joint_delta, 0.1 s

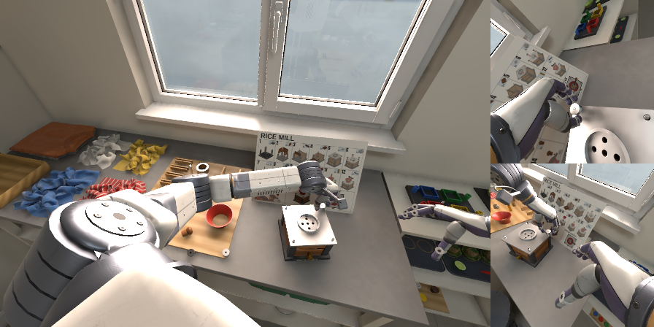R joints 54 21 -39 59 82 -78 -26, 632 -102 223, -34 26 -90, 61 79 0, 96, tips 15 -12 123, 21 106 124, 4 106 125, -13 107 122, -28 104 102. L joints 40 32 -52 89 30 -61 33, 620 152 131, 0 0 -100, -98 22 0, 31, tips 15 -24 125, 24 -70 126, 6 -70 125, -10 -41 66, -21 -40 58. Torso joints 888. Base. Camera 110 55 754, 53 49 -69, 68 -74 0

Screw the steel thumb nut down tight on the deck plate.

R500500500502500500501500t500500500i500500500r500500500l500500500 L497494502501480486525501t500500500i500500500m500500500r500500500l500500501 B500500500
